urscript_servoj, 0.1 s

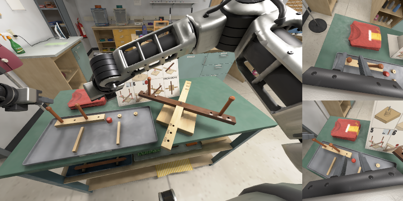R joints 112 7 -108 103 -116 56 81, 476 101 199, 58 33 -74, 48 -88 -1, 36. L joints 55 72 -50 108 -117 65 33, 526 361 166, 63 -3 -78, -4 -100 1, 36. Torso joints 403. Base. Head -13 43. Camera 121 -18 462, 72 -16 -68, -22 -98 0
servoj([1.9501, 0.1300, -1.8923, 1.7912, -2.0159, 0.9702, 1.4152]) # right
rq_move(172) # right
servoj([0.9572, 1.2603, -0.8730, 1.8917, -2.0490, 1.1387, 0.5733]) # left
rq_move(173) # left
set_torso([0.403])
set_base([0.000, 0.000, 0.0000])
set_head([-0.2193, 0.7451])

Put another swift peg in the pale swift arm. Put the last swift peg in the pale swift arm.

servoj([1.8931, 0.0635, -1.8780, 1.6403, -1.9574, 0.8494, 1.1801]) # right
servoj([0.9433, 1.2700, -0.8754, 1.8841, -2.0480, 1.1170, 0.5633]) # left
set_base([0.000, 0.000, 0.0001])
set_head([-0.2177, 0.7442])
